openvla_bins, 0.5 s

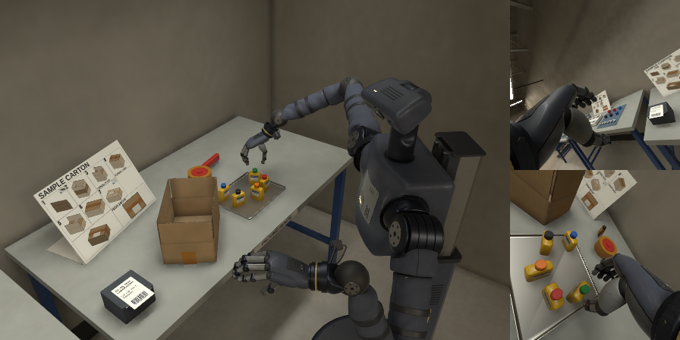R 0 -37 1852, 2 84 54, -100 4 -3, 52, tips 15 14 124, 21 80 126, 4 80 125, -13 81 122, -27 83 109. L -6 245 964, -72 50 48, 67 68 30, 72, tips 15 -3 125, 21 -90 126, 4 -90 126, -12 -91 122, -27 -91 108. Base. Camera 1088, -2 -84 -54

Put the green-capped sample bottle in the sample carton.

127 140 136 128 128 128 113 129 135 128 128 125 128 128 126 128 128 123 128 128 123 128 128 128 128 128 128 128 193 128 128 128 128 128 128 128 128 128 128 128 128 128 128 128 128 128 128
